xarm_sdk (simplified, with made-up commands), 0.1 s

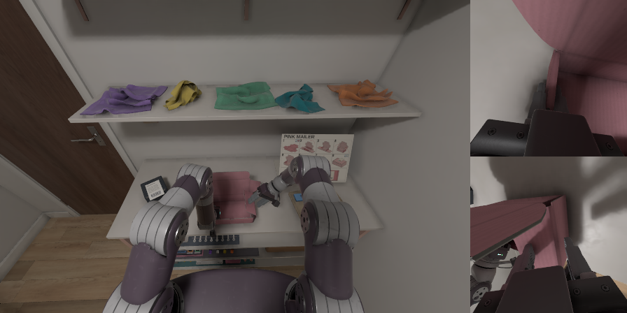R 484 -110 89, -8 61 -79, 4 -79 -62, 52. L 488 115 29, 67 3 -74, 3 -100 -1, 13. Base. Camera 23 -2 865, 72 -1 -70, -1 -100 0
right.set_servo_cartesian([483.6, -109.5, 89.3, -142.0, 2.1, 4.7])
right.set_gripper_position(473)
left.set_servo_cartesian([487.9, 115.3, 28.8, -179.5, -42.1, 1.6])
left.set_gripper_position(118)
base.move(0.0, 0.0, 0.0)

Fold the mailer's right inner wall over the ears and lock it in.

right.set_servo_cartesian([484.3, -94.9, 77.5, -142.2, 2.2, 4.7])
right.set_gripper_position(474)
left.set_servo_cartesian([487.9, 115.7, 21.9, -179.3, -43.5, 1.4])
left.set_gripper_position(34)
base.move(0.0, 0.1, 0.0)
